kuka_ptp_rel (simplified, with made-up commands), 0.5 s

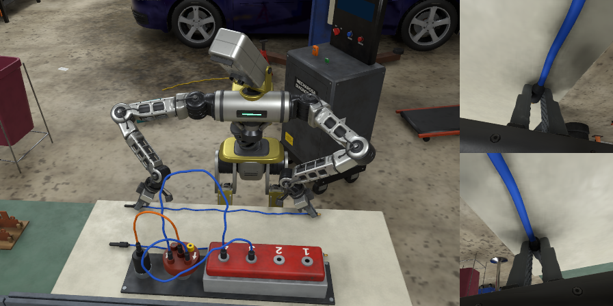R joints 64 84 -106 124 40 -85 -33, 260 -463 16, -1 -56 -83, 100 -1 0, 13. L joints 86 36 -130 127 64 -92 9, 271 255 15, 1 54 -84, -100 2 0, 14. Torso joints 403. Base. Camera 1490 18 1185, -81 -6 -58, -6 100 -2

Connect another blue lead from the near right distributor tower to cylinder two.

R: PTP_REL {A1 9.40, A2 2.63, A3 12.09, A4 6.88, A5 19.44, A6 -6.83, A7 2.70}
R: GRIP(0.0)
L: PTP_REL {A1 9.87, A2 11.64, A3 7.06, A4 6.34, A5 6.11, A6 -0.11, A7 2.28}
L: GRIP(0.0)
